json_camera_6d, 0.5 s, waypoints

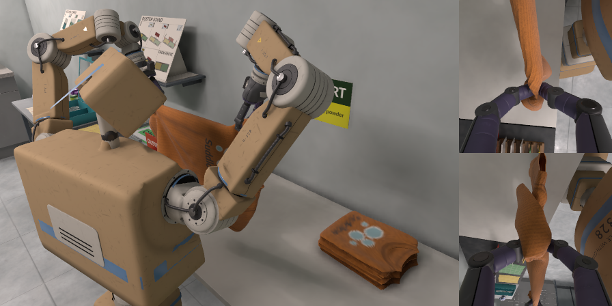R 38 -69 952, -28 75 61, -59 36 -72, 3, tips 0 -10 144, 0 10 144. L -236 -141 1128, 33 92 23, -69 40 -61, 1, tips 0 10 144, 0 -7 144. Base. Camera 1579, -5 -90 -44
{"right": {"position": [0.038, -0.069, 0.952], "rotation": [0.757, 0.559, -0.339, -0.591, 0.363, -0.720], "gripper": 0.003, "thumb": [0.000, -0.010, 0.144], "index": [0.000, 0.010, 0.144]}, "left": {"position": [-0.236, -0.141, 1.128], "rotation": [0.650, -0.042, -0.759, -0.687, 0.395, -0.610], "gripper": 0.001, "thumb": [0.000, 0.010, 0.144], "index": [0.000, -0.007, 0.144]}, "base": [0.000, 0.000, 0.000]}

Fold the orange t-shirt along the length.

{"right": {"position": [0.044, -0.045, 0.964], "rotation": [0.758, 0.559, -0.337, -0.591, 0.370, -0.717], "gripper": 0.000, "thumb": [0.000, 0.012, 0.131], "index": [0.000, -0.023, 0.123]}, "left": {"position": [-0.239, -0.120, 1.147], "rotation": [0.611, -0.056, -0.790, -0.708, 0.409, -0.576], "gripper": 0.000, "thumb": [0.000, -0.013, 0.131], "index": [0.000, 0.024, 0.123]}, "base": [0.000, 0.000, 0.001]}
